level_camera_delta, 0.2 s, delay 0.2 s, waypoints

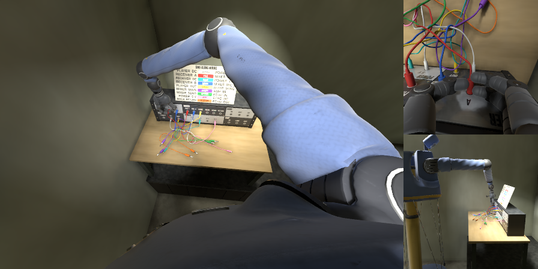R -245 713 747, 13 99 11, -99 11 12, 4, tips 0 -15 160, 15 9 160, -15 14 162. Head -19 53. Camera 856, 1 80 60, 100 -1 0

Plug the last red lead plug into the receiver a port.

R501499502502500500496t500516489i500489493m500486491 E501500
